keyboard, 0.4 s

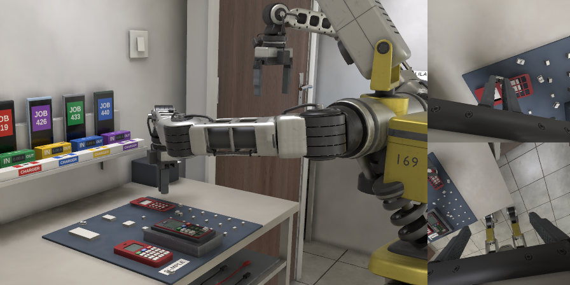R 169 134 1375, 0 100 0, 73 0 68, 110. L -134 415 1328, 0 100 0, 39 0 -92, 13. Base. Camera 466, 0 20 98, 100 -2 0

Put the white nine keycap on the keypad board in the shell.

L> d33 r24 s80 e17 x3
